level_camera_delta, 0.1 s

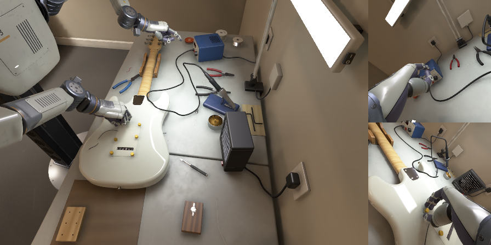R -249 634 491, 0 100 -1, 93 0 38, 15, tips 15 32 125, 24 61 125, 6 61 126, -10 40 66, -21 39 60. L -79 579 938, 36 93 9, -90 37 -22, 0, tips 33 -78 94, 29 -110 121, 5 -40 64, -10 -37 59, -22 -37 54. Base. Camera 716, 0 79 61, 100 0 0

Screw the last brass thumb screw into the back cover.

R499500502500503500491t500505500i500496500m500494500r500500500l500500500 L500500500t500500500i500500500m500500500r500500500l500500500 B500500500
